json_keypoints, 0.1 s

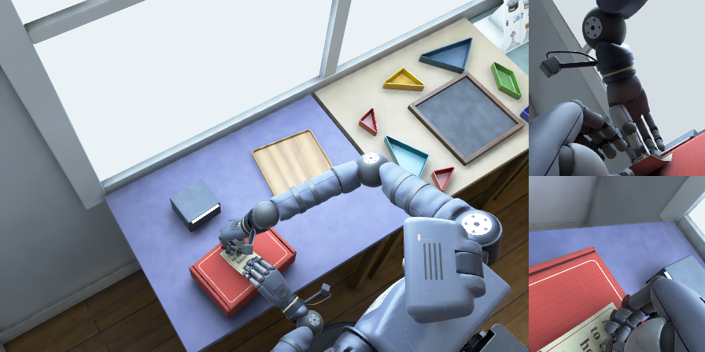R 524 110 102, -22 7 -97, 85 50 -15, 4, tips 15 37 124, 21 57 125, 4 55 125, -13 57 121, -27 59 109. L 444 101 124, 88 5 -47, -47 -5 -88, 19, tips 15 -30 124, 21 -64 125, 4 -64 125, -12 -64 121, -27 -67 109. Base. Camera 63 472 1603, 34 -35 -87, -68 -74 3
{"right": {"points": [550.2, 101.2, 218.8, 514.0, 103.7, 103.8, 534.2, 115.5, 100.1], "thumb": [15.4, 37.3, 124.4], "index": [21.2, 56.5, 125.3], "middle": [3.9, 55.5, 124.9], "ring": [-12.6, 56.8, 121.5], "little": [-27.1, 58.8, 109.4]}, "left": {"points": [338.8, 94.7, 180.9, 435.3, 99.9, 107.1, 453.6, 101.7, 141.6], "thumb": [15.2, -30.1, 124.0], "index": [21.2, -64.2, 125.3], "middle": [3.8, -64.2, 125.1], "ring": [-12.1, -64.5, 121.2], "little": [-27.2, -66.7, 109.3]}, "base": [0.0, 0.0, 0.000]}

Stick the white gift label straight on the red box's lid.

{"right": {"points": [550.7, 99.8, 211.8, 511.4, 101.1, 97.5, 535.8, 115.4, 92.9], "thumb": [15.5, 37.0, 124.4], "index": [21.2, 56.4, 125.3], "middle": [3.0, 65.9, 128.9], "ring": [-12.6, 62.6, 124.4]}, "left": {"points": [338.8, 95.0, 181.1, 435.2, 100.3, 107.1, 453.6, 102.0, 141.5], "thumb": [14.8, -30.6, 123.8], "index": [21.2, -64.3, 125.2], "middle": [3.8, -63.6, 125.2], "ring": [-12.0, -64.2, 121.2], "little": [-27.3, -66.8, 109.3]}, "base": [0.1, 0.0, 0.001]}
